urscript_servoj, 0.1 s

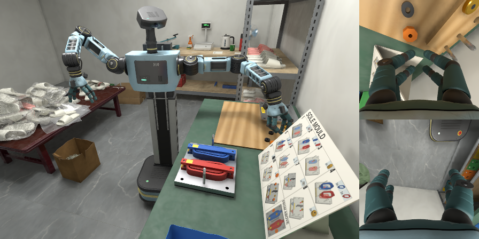R joints 25 132 -21 135 -56 71 112, 302 -360 198, 0 0 -100, 0 100 0, 112, tips 19 -66 131, 19 66 131, -19 66 131, -19 -66 131. L joints 66 96 -73 81 -102 65 100, 415 685 109, 26 31 -92, -39 90 20, 15, tips 19 16 130, 19 -15 130, -19 -16 130, -19 15 130. Torso joints 684. Base. Camera 1237 321 603, -87 -12 -48, -12 99 -3
servoj([0.4309, 2.3049, -0.3751, 2.3527, -0.9724, 1.2367, 1.9506]) # right
rq_move(0) # right
set_thumb([0.019, -0.066, 0.131]) # right
set_index([0.019, 0.066, 0.131]) # right
set_middle([-0.019, 0.066, 0.131]) # right
set_ring([-0.019, -0.066, 0.131]) # right
servoj([1.1605, 1.6730, -1.2695, 1.4114, -1.7750, 1.1400, 1.7511]) # left
rq_move(221) # left
set_thumb([0.019, 0.016, 0.130]) # left
set_index([0.019, -0.015, 0.130]) # left
set_middle([-0.019, -0.016, 0.130]) # left
set_ring([-0.019, 0.015, 0.130]) # left
set_torso([0.684])
set_base([0.000, 0.000, 0.0000])

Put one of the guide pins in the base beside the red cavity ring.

servoj([0.4266, 2.3034, -0.3720, 2.3507, -0.9732, 1.2368, 1.9518]) # right
servoj([1.1493, 1.6539, -1.2777, 1.1820, -1.7042, 1.0443, 1.8634]) # left
rq_move(255) # left
set_thumb([0.019, 0.007, 0.127]) # left
set_index([0.019, -0.002, 0.125]) # left
set_middle([-0.019, -0.003, 0.125]) # left
set_ring([-0.019, 0.002, 0.125]) # left
set_base([0.000, 0.000, 0.0001])
